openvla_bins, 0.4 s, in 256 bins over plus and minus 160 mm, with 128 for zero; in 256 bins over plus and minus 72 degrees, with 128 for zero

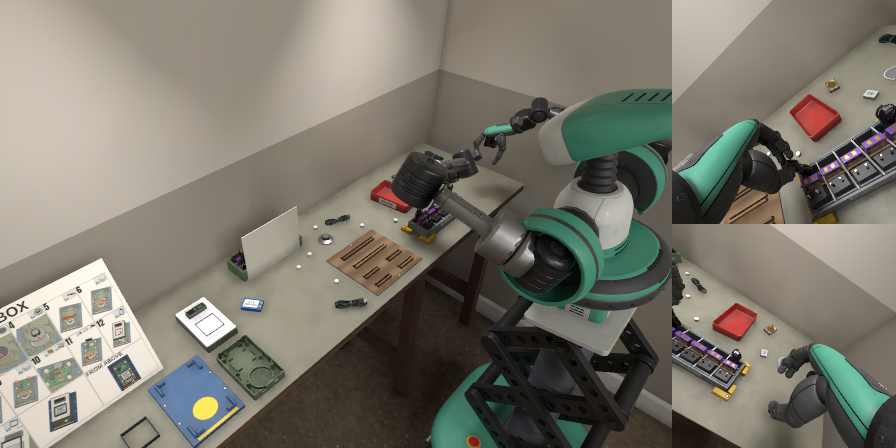R 501 -221 1551, -12 84 53, -75 -43 51, 43, tips 15 18 124, 24 76 125, 6 76 125, -10 40 66, -21 39 60. L 270 -82 1448, -8 73 68, 70 53 -48, 9, tips 15 -34 124, 23 -59 125, 7 -58 125, -10 -43 56, -22 -42 51. Base. Camera 964, 0 -78 -62

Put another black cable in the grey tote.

128 128 128 128 128 128 114 128 128 128 128 128 128 128 128 128 128 128 128 128 128 128 129 134 131 128 128 128 0 128 128 128 128 128 128 128 128 128 128 128 128 128 128 128 128 128 128
